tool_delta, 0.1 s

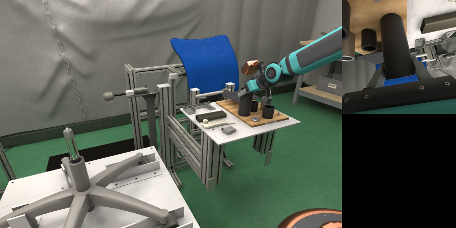R 357 349 947, -27 64 72, -93 0 -36, 59. Base. Camera 471, -1 43 90, 100 3 0

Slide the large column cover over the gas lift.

R492500495500500500490
